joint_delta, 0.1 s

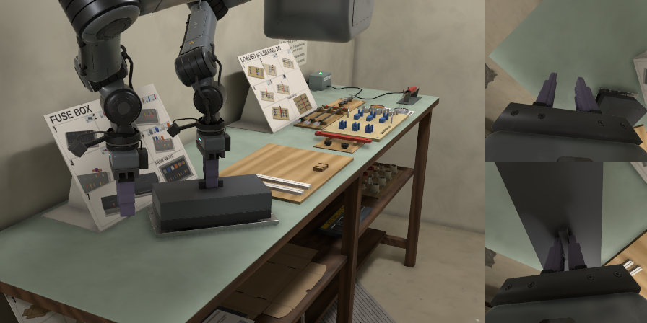R joints 72 2 -120 105 -65 -25 -24, 251 6 100, 0 0 -100, 59 -81 1, 14. L joints 76 67 -114 123 -61 -24 -3, 301 320 152, 0 0 -100, 59 -81 0, 36. Torso joints 630. Base. Camera -314 1338 649, 32 -89 -33, -94 -34 1

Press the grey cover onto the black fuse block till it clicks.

R499498500499500500501514 L500500500500500500499500 B500500500
